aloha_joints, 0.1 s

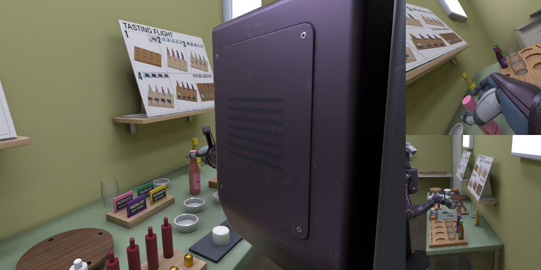R joints 17 13 -20 116 -26 -62 118, 585 -131 980, 87 42 -26, 44 -90 0, 25, tips 13 13 105, 12 65 105, 6 36 62, -8 34 55, -18 32 50. Torso joints 655. Base. Camera -114 217 1178, 87 -47 -18, -48 -87 -4
[0.293, 0.219, -0.347, 2.023, -0.448, -1.077, 2.059, 0.31, 0.013, 0.013, 0.105, 0.012, 0.065, 0.105, 0.006, 0.036, 0.062, -0.008, 0.034, 0.055, -0.018, 0.032, 0.050, 0.655, 0.000, 0.000, 0.000]

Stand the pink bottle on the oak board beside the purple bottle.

[0.293, 0.219, -0.346, 2.023, -0.447, -1.077, 2.059, 0.29, 0.013, 0.016, 0.105, 0.012, 0.063, 0.105, 0.006, 0.037, 0.062, -0.008, 0.034, 0.055, -0.017, 0.032, 0.049, 0.655, 0.000, 0.000, 0.000]
